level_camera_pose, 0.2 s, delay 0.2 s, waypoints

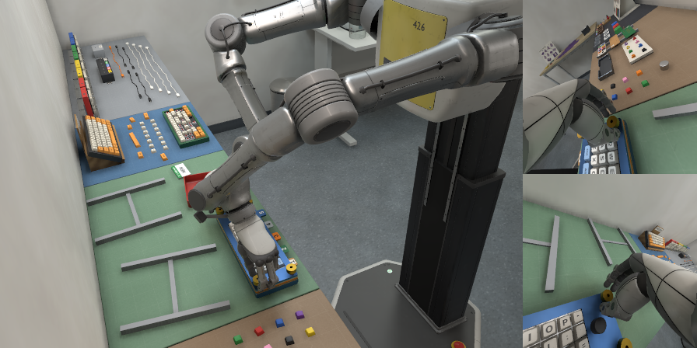R -171 796 992, 0 100 -1, -92 0 39, 30, tips 15 27 134, 26 73 136, 7 74 135, -11 44 71. L -61 797 728, 0 100 0, -60 0 80, 31, tips 15 -27 134, 26 -74 135, 7 -74 135, -11 -43 71. Base. Camera 854, -4 57 82, 100 7 0
R457699498500600499408500539030t500500500i500500500m500500500r500500500 L485699432500600500440500580031t500500500i500500500m500500500r500500500 B500500500

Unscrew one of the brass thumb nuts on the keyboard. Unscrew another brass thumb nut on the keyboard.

R457699498500600500408500539027t501502500i500497500m500498500 L485699432500600500440500580029t500498500i500503500m500501500r500499499 B500500501
